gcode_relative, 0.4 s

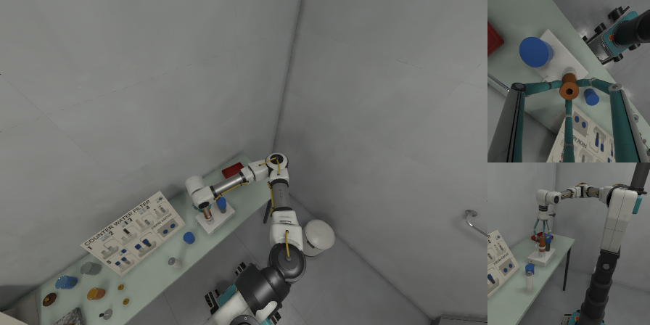R 475 -128 990, 0 0 -100, -34 94 0, 32, tips 0 -21 198, 20 12 198, -20 12 199. Base. Camera 39 -54 1969, 47 -37 -80, -62 -79 0

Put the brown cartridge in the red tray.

G91 G1 X-1.5 Y-19.7 Z77.8 A0.0 B0.0 C0.0 S17.8
